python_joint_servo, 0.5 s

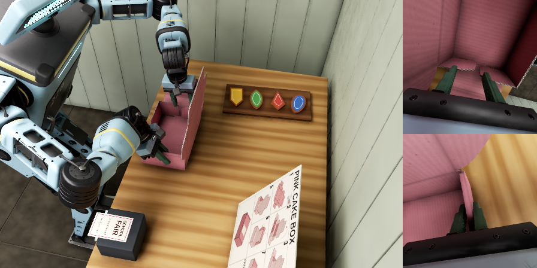R joints 111 32 -108 123 41 -79 102, 479 -104 46, 54 1 -84, -2 -100 -2, 15. L joints 107 35 -88 109 75 -87 -16, 482 127 82, 12 -1 -99, -99 1 -12, 52. Torso joints 411. Base. Camera 759 -856 1118, -13 63 -77, 98 20 -1
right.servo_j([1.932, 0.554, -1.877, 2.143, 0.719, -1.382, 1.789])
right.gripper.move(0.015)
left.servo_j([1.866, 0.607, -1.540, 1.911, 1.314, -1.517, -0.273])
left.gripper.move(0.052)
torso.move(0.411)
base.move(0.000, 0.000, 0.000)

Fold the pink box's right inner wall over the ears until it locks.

right.servo_j([1.932, 0.540, -1.885, 2.123, 0.736, -1.402, 1.776])
right.gripper.move(0.000)
left.servo_j([1.849, 0.603, -1.555, 1.890, 1.315, -1.511, -0.284])
left.gripper.move(0.055)
